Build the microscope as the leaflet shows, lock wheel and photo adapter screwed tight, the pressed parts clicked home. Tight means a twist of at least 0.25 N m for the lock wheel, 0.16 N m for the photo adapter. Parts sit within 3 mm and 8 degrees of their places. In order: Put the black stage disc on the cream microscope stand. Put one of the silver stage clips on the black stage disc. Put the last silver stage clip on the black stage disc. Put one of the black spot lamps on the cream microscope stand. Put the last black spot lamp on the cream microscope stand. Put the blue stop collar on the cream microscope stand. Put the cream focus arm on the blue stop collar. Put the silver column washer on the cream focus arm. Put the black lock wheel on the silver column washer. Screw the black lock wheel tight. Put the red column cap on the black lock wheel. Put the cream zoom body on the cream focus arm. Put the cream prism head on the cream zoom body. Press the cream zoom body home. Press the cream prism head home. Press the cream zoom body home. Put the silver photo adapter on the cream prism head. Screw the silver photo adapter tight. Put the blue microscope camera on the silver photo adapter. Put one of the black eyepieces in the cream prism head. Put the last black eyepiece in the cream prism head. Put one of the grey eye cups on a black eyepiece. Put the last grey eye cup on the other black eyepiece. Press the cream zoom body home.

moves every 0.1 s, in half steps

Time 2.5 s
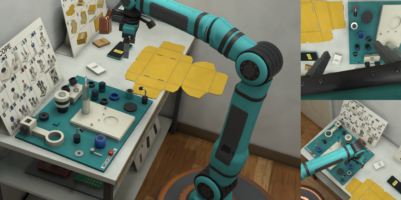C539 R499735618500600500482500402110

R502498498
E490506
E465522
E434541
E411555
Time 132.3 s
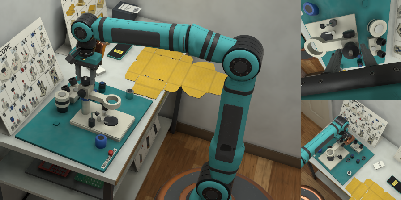C539 R459748575500600500403500525047

R502496499501356502500
R502496500500358502500
R502498498500358502500
R502498499500358500500
R503498499500358500500
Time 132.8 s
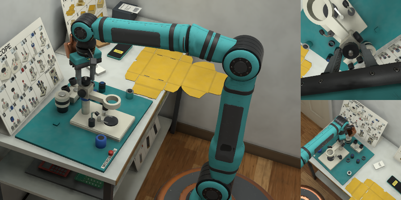C539 R459748575500600500427500432047

R503498500500358500500
R502498499500358500500
R502498499500356500500
R502498499500356500500
R502498500498356500500
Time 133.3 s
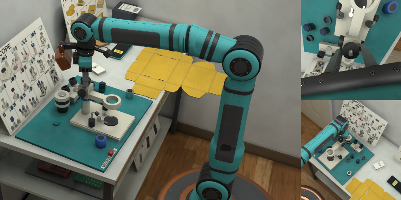C539 R459748575500600500519500402047

R502498500498358500500
R502498501500358500500
R501498498500358500500
R501496498500358500500
R502496499500358500500
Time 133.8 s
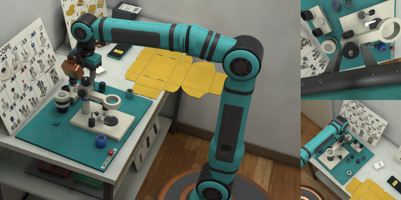C539 R459748575500600500593500463047

R502498499500358500500
R502498499500358500500
R502498500500356500500
R502498500500356500500
R503498499500382500500
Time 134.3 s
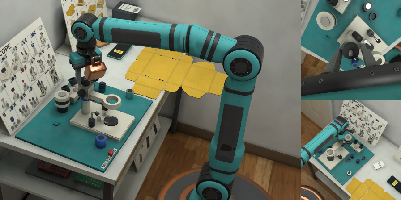C539 R459748576500600500581500559047

R503498499500424500500
hold
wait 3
R502498499500500500460
R502498499500500500460
R502498499500500500460
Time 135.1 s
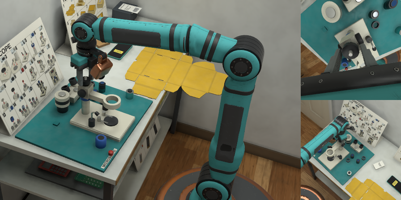C539 R459748575500600500564500576047

hold
hold
R502496499500500500490
R502496499500500500490
R502496499500500500490
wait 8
R502494499500546500500
R502494499500590500500
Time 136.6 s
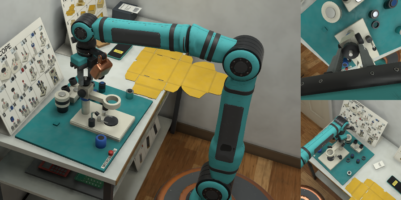C539 R459748575500600500568500573038

R501494499500626500500
R503494500500638500500
R503494499500642500500
R502496499500642500500
R502496498500642500500
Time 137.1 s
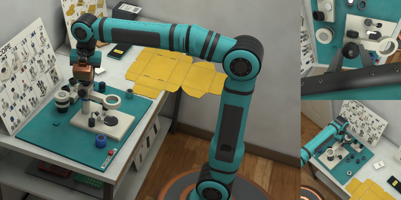C539 R459748575500600500599500489038

R502496500500642500500
R502496499500642500500
R502494499500644500500
R503494500500644500500
R503494500500644500500
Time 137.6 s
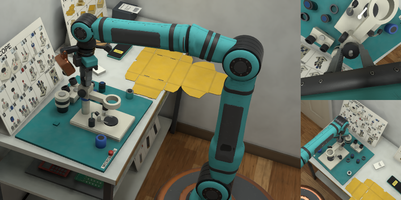C539 R459749575500600500544500410038

R503496499500642500500
R502496499500642500500
R502496500500642500500
R502496500500642500500
R502496499500642500500
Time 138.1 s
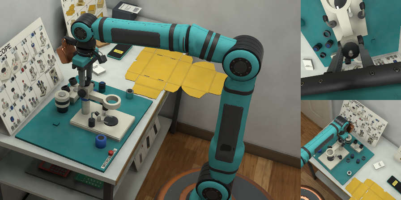C539 R459749575500600500448500415038

R502496499500644500500
R501496499500644500500
R501496498500644500500
R503494499500642500500
R502494498500642500500
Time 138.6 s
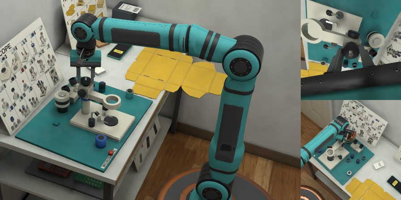C539 R459749575500600500400500499038

R502494498500642500500
R502494500500642500500
R502496499500644500500
R502496499500636500500
R501496499500598500500
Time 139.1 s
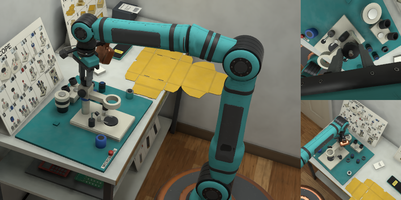C539 R459749575500600500445500584038

R501496498500554500500
hold
hold
R503494499500502500500
hold
hold
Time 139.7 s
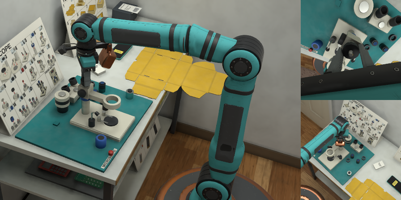C539 R459749575500600500466500594038

R503494499500500500515
R503494499500500500509
hold
hold
R500500500500476500500
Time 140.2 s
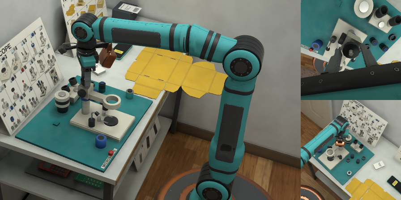C539 R459748575500600500466500594047

R501500498500434500500
R501498498500394500500
R503498499500370500500
R503498500502360501500
R503498500501358501500
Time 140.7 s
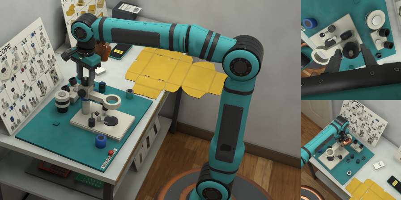C539 R459748575500600500415500553047

R502498499501358502500
R502496499500358500500
R502498500500356500500
R502498500500356500500
R500498498500358500500
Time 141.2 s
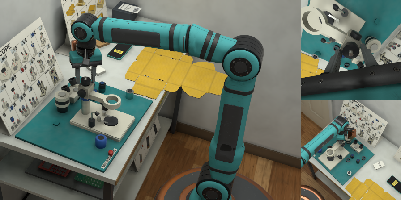C539 R459748575500600500410500456047

R501498498500358500500
R501498498500358500500
R503498500498358501500
R503496501498358501500
R502496499498358501500
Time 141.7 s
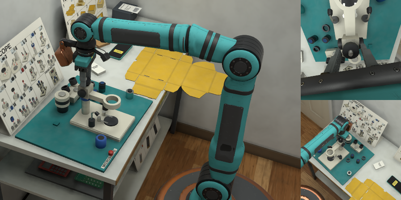C539 R459748575500600500489500401047

R502496500500356500500
R502498498500356500500
R502498499500356500500
R503498499500358500500
R500498500500358500500
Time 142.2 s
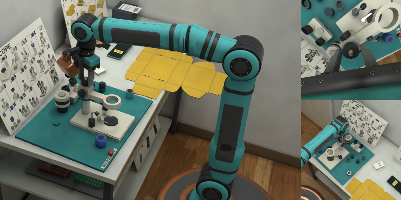C539 R459748575500600500578500438047

R502498499500358500500
R502498499500358500500
R502498499500358500500
R502498500500358500500
R502498500500358500500
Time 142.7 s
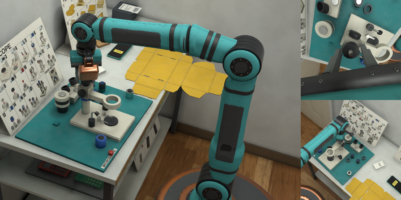C539 R459748575500600500595500532047

R503498499500380500500
R501498498500424500500
R501498498
hold
hold
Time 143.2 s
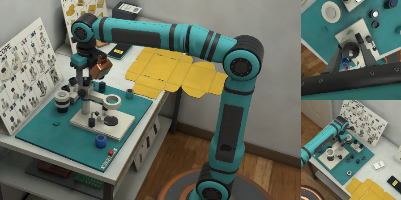C539 R459748575500600500565500576047

hold
R502498499500500500460
R502498499500500500460
R502498499500500500461
hold
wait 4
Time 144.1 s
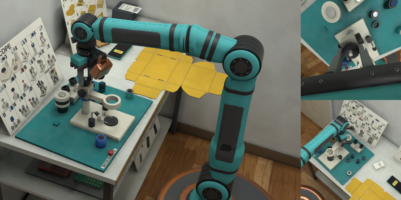C539 R459748575500600500565500576038

R502498499500544500500
R502498499500590500500
R501498499500626500500
R503498500500638500500
R503498499500640500500
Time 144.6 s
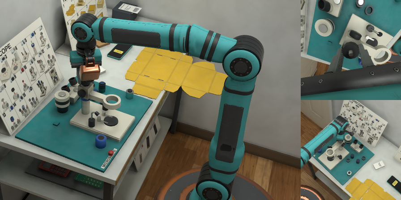C539 R459748575500600500598500519038

R502498499500642500500
R502498500500642500500
R502498500500642500500
R502498499500642500500
R502498499500644500500
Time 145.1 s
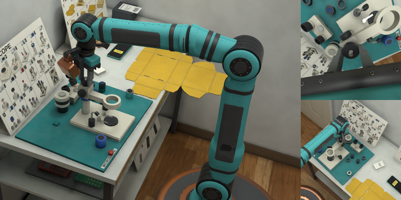C539 R459749575500600500569500428038

R502498499500644500500
R503498500500644500500
R503498499500642500500
R502498499500642500500
R502498500500642500500
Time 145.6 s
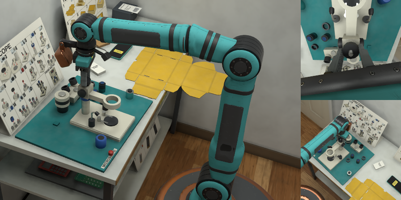C539 R459749575500600500475500403038

R502498500500642500500
R502498499500644500500
R502498499500644500500
R501498499500644500500
R503498500500642500500
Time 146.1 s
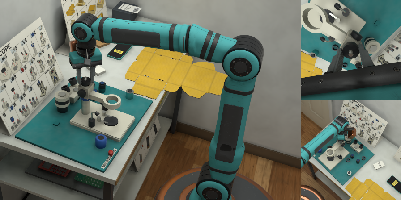C539 R459749575500600500405500469038

R503498499500642500500
R502498498500642500500
R502498500500642500500
R502498500500642500500
R502498499500644500500
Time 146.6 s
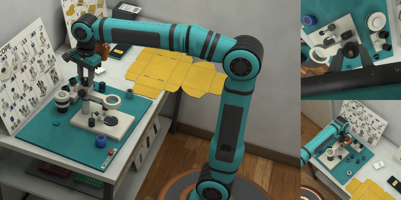C539 R459749575500600500423500564038

R502498499500636500500
R501498499500598500500
R501498498500554500500
hold
hold
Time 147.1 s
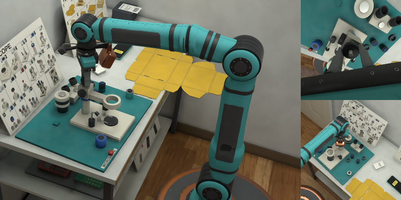C539 R459749575500600500466500594038

R503498499500502500500
hold
hold
R503498499500500500515
R503498499500500500510
hold
